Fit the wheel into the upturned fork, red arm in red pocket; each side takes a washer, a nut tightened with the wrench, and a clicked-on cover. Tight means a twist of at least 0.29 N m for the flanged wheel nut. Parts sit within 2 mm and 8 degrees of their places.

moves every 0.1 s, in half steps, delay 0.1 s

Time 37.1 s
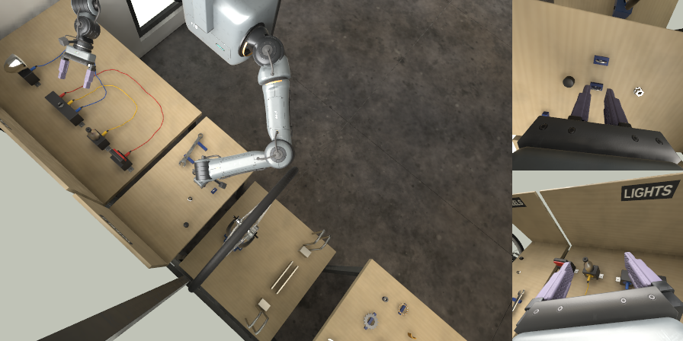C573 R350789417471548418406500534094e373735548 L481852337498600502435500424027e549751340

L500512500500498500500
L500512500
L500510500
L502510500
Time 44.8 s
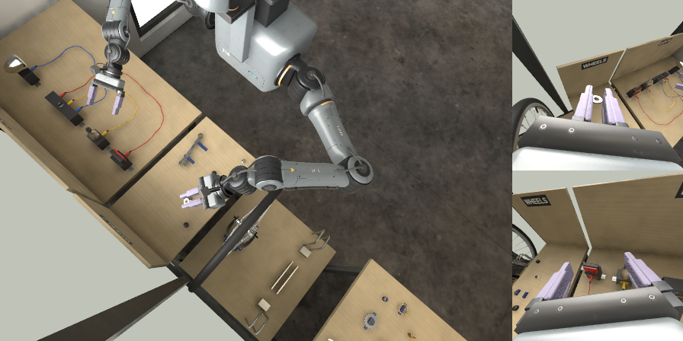C573 R383789388471548418406500534094e407735519 L474742291421557480475499597021e601718312

B499570500
B500570500
B500570500
B500569500
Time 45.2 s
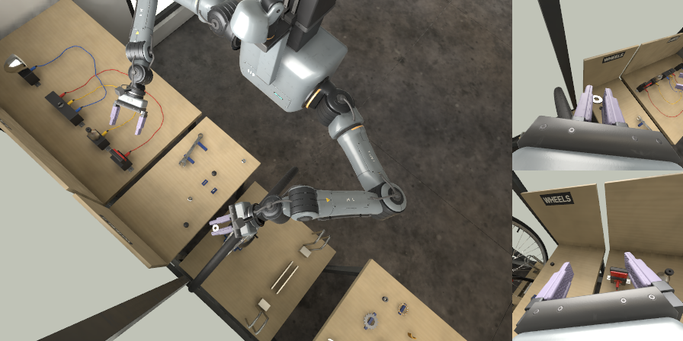C573 R407789368471548418406500534094e430735499 L497742271421557480475499597021e625718292

B499567500
B499564500
B500561500
B500557500
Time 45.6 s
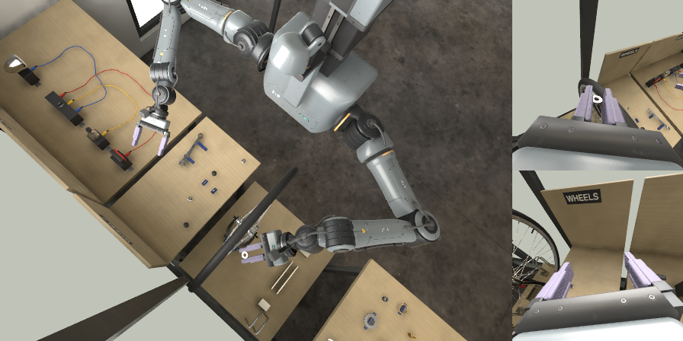C573 R430789349471548418406500534094e453735480 L520742252421557480475499597021e647718273

B500552500
B500546500
B500540500
B500533500
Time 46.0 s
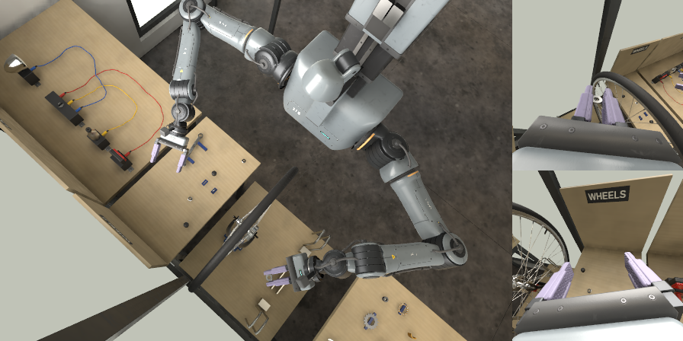C573 R447790333471548418406500534094e471735464 L538742236421557480475499597021e665718257

B500526500
B499519500
B499512500
hold
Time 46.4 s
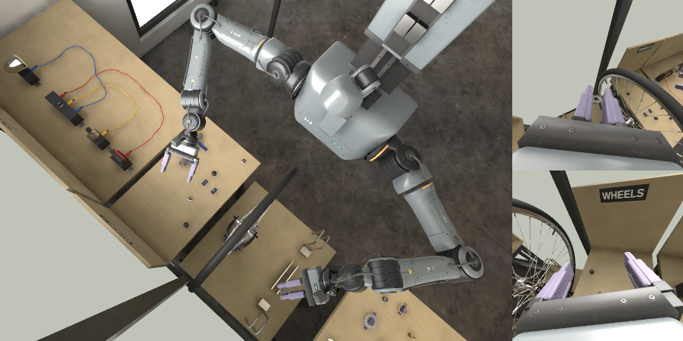C573 R457789325471548418406500534094e480735457 L547741228421557480475499597021e674718249

hold
R498500502500502500460 L498504502502498500500 B500500500
R504510501501508494460 L499518504506490499500
R510522500504518487460 L497536507514478498500
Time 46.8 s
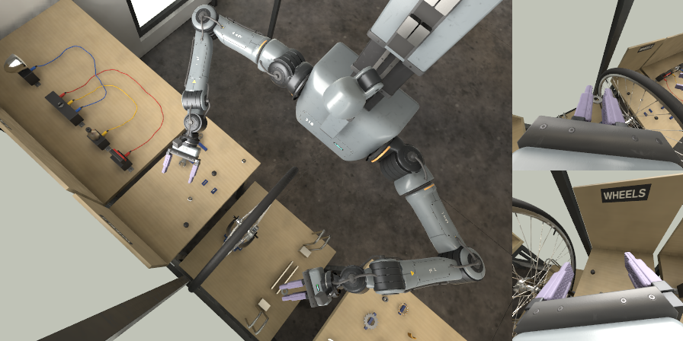C573 R457789325470548418406500534094e481735456 L548742228421558480475499597021e675718249

R513530502507528481500 L494556511521468494500
R517536505508534474460 L492572514527460493500
R519544505507538472460 L492580515529454493500
R521548506509542470466 L491584518531452493500
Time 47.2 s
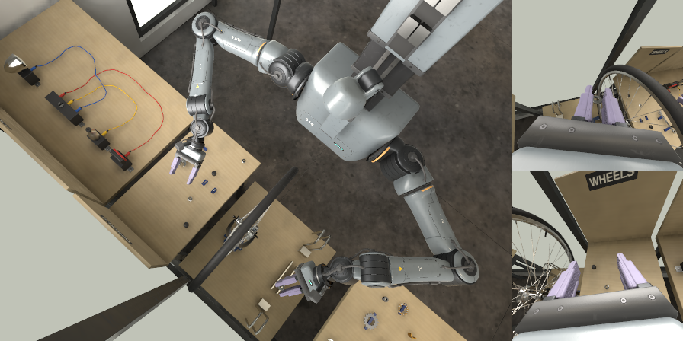C573 R460796325463556426415512552061e481742453 L547753230428564472454486587021e670720247

R523548506509542468500 L491584520531452493500
R523546506509542468500 L493584519531450491500
R523548506509544470500 L496584523531450491500
R523548506509544470500 L498582525531452493500e430508494
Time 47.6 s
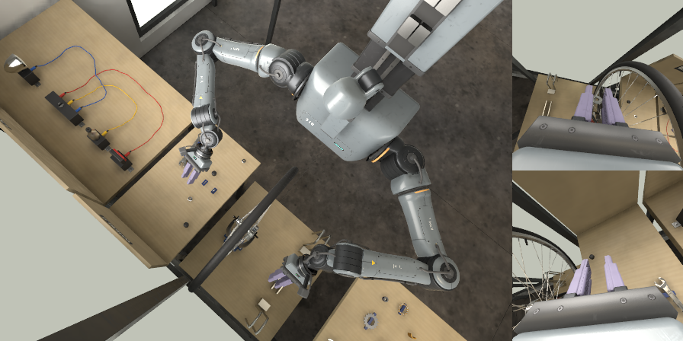C573 R465806327457570443440525576027e480757443 L545772234444575465425472560021e656723243

R525548506509542468500e499554411 L501582528531452493500e435498497
R528548507511542468500e488526409 L501582530531450493500e435494499
R525546506511542470500e471484416 L501578532531452493500e440492502
R525544506509542470500e459446428 L504576534531456493500e446494503
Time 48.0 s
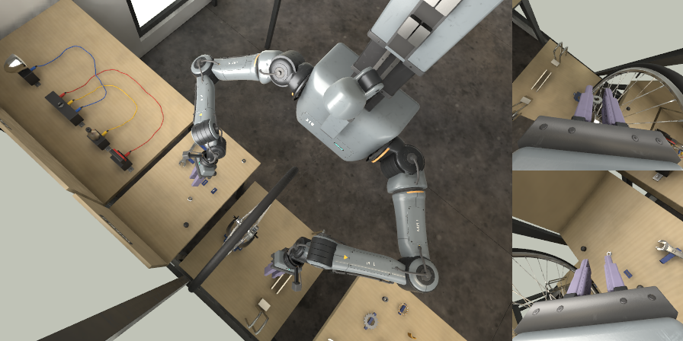C573 R471816328459583461474530592027e479767426 L545790240462586466408467521021e641723242

R524544508509542470500e461438438 L506576537531454493500e452500504
R524546512511542470500e474452444 L511578541531452493500e456518505
R530546509511544468500e487474449 L511578543531452493500e463528506
R534546506509544468500e495488458 L512578545531452493500e466524506
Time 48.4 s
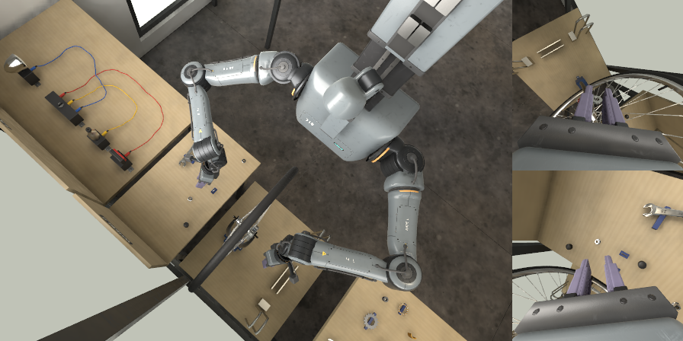C573 R476826329469593479510525596027e472757411 L546807248478595477406473480021e630724243

R533546504509542468500e496490466 L512578547531452493500e475532506
R531544505509542468500e497488470 L510578547531452493500e483546507
R529540503507540470500e498488474 L510574545529454493500
R529538503507538472500e498488476 L507568543528458495500
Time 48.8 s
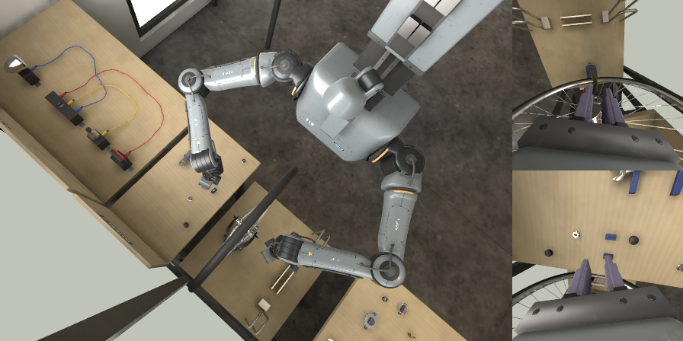C573 R483836330488599492545512588027e471754403 L549825258489599494419488442021e624732245

R521542503505528481500e499492482 L496558537520472497500
R512546500502516489500e504508489 L483546531510486498500
R504540501501506494500e505514495 L478530524
R502532500 L481516518
